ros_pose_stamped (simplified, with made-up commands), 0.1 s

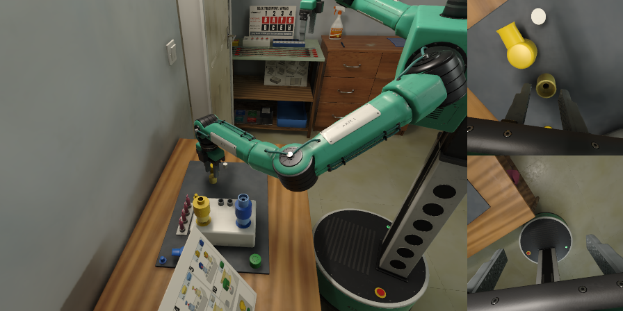R 495 -80 475, 0 0 -100, 0 -100 0, 110. L 667 394 60, 0 -1 -100, -96 29 0, 38. Base. Camera 197 1049 764, 39 -68 -62, -88 -48 -2
right_pose: {position: {x: 0.4948, y: -0.0800, z: 0.4753}, orientation: {x: 1.000, y: 0.000, z: -0.001, w: 0.001}}
right_gripper: {position: 0.1100}
left_pose: {position: {x: 0.6672, y: 0.3940, z: 0.0599}, orientation: {x: 0.597, y: -0.802, z: 0.002, w: 0.003}}
left_gripper: {position: 0.0383}
base: {forward: 0.0000, left: 0.0000, turn_left: 0.000}

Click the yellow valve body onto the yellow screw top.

right_pose: {position: {x: 0.4945, y: -0.0799, z: 0.4754}, orientation: {x: 1.000, y: 0.000, z: 0.000, w: 0.001}}
left_pose: {position: {x: 0.6664, y: 0.3940, z: 0.0364}, orientation: {x: 0.598, y: -0.802, z: 0.003, w: 0.002}}
